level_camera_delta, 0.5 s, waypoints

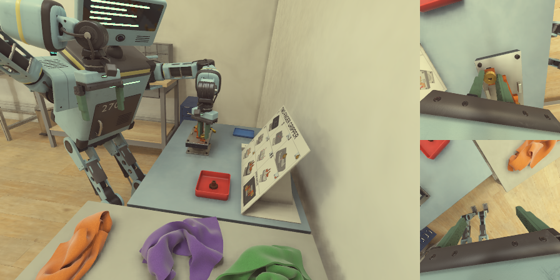R -306 237 632, 0 100 0, -50 0 -87, 110. L -2 426 902, 0 100 0, -83 0 56, 26. Base. Camera 531, 3 45 89, 100 -7 0

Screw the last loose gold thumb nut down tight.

R500500500 L501501500500429500515 B500500500
